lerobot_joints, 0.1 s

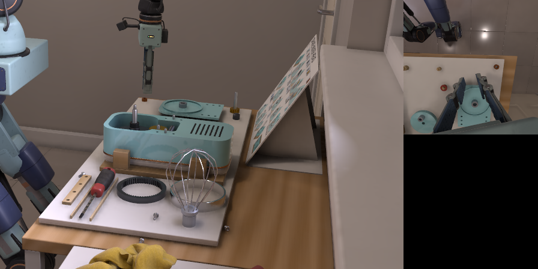R joints -39 34 3 115 -3 32 30, 353 288 818, -1 -1 -100, -25 97 0, 33. Torso joints 327. Base. Camera 687 -1519 1366, -8 93 -35, 99 11 6
{"j1.pos": -39.1, "j2.pos": 33.9, "j3.pos": 3.0, "j4.pos": 115.4, "j5.pos": -2.8, "j6.pos": 31.6, "j7.pos": 29.5, "grip.pos": 24, "t1.pos": 326.7, "forward.pos": 0.0, "left.pos": 0.0, "turn_left.pos": 0.0}

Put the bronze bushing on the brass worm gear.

{"j1.pos": -46.4, "j2.pos": 37.6, "j3.pos": 0.6, "j4.pos": 111.0, "j5.pos": -0.1, "j6.pos": 31.9, "j7.pos": 41.2, "grip.pos": 24, "t1.pos": 326.7, "forward.pos": 0.0, "left.pos": 0.1, "turn_left.pos": 0.0}
